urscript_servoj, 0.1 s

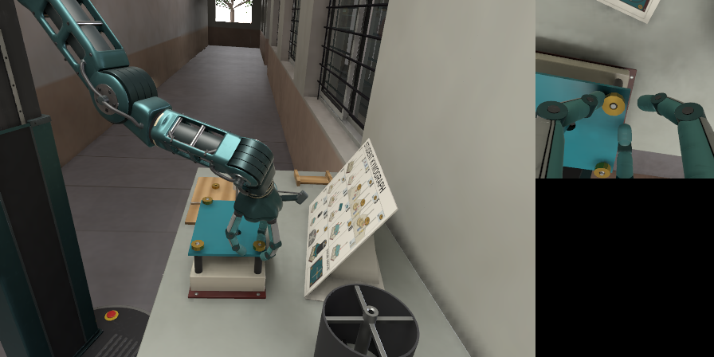R joints 5 33 48 40 -88 80, 536 37 131, -1 1 -100, 3 -100 -1, 43, tips 0 -35 154, 23 13 152, -24 14 152. Torso joints 809. Base. Camera 719 -521 586, -26 86 -44, 95 31 6
servoj([0.0801, 0.5742, 0.8334, 0.7064, -1.5335, 1.3908])
rq_move(180)
set_thumb([0.000, -0.035, 0.154])
set_index([0.023, 0.013, 0.152])
set_middle([-0.024, 0.014, 0.152])
set_torso([0.809])
set_base([0.000, 0.000, 0.0000])

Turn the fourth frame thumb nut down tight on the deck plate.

servoj([0.0420, 0.6473, 0.7085, 0.7094, -1.4542, 1.3850])
rq_move(187)
set_thumb([0.000, -0.026, 0.152])
set_index([0.024, 0.014, 0.153])
set_middle([-0.024, 0.013, 0.152])
set_base([0.000, 0.000, -0.0002])
